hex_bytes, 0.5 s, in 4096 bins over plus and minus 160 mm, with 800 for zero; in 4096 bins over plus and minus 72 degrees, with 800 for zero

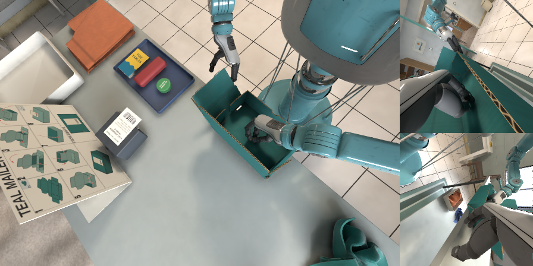R -26 620 404, -49 81 -31, 64 9 -76, 60, tips 15 10 125, 21 84 125, 5 84 125. L 77 644 182, -37 92 -13, 63 14 -77, 0, tips 12 -39 122, 22 -46 124, 4 -51 125. Base. Camera 1463, -15 94 30, 99 15 0

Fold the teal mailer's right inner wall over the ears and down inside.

5EEA397EF6D598180F60C8008008008008008007F77F680D800800800800800800FFF800800800800800800800800800800800800
